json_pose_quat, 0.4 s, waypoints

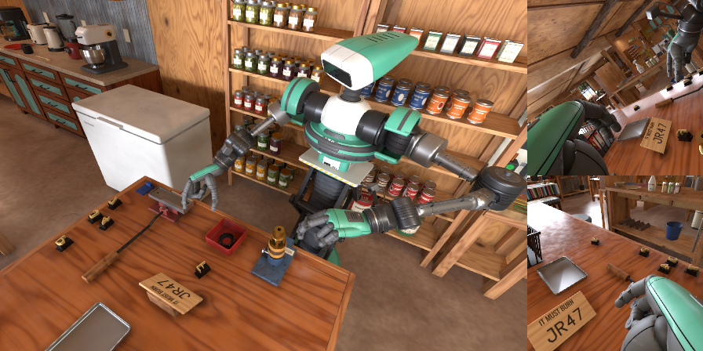R 612 -158 213, 48 40 -78, 63 -77 0, 48, tips 15 3 125, 15 90 126, 7 43 74, -10 41 66, -21 40 59. L 524 182 266, 40 -41 -82, -56 60 -57, 60, tips 15 -9 124, 24 -84 126, 6 -84 126, -10 -41 65, -21 -39 59. Base. Camera 944 328 794, -62 -47 -62, -64 77 6
{"right": {"position": [0.612, -0.158, 0.213], "rotation": [0.112, -0.888, -0.318, -0.312], "gripper": 0.048, "thumb": [0.015, 0.003, 0.125], "index": [0.015, 0.090, 0.126], "middle": [0.007, 0.043, 0.074], "ring": [-0.010, 0.041, 0.066], "little": [-0.021, 0.040, 0.059]}, "left": {"position": [0.524, 0.182, 0.266], "rotation": [0.114, -0.353, 0.887, -0.275], "gripper": 0.060, "thumb": [0.015, -0.009, 0.124], "index": [0.024, -0.084, 0.126], "middle": [0.006, -0.084, 0.126], "ring": [-0.010, -0.041, 0.065], "little": [-0.021, -0.039, 0.059]}, "base": [0.000, 0.000, 0.000]}

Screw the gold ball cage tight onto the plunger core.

{"done": true}
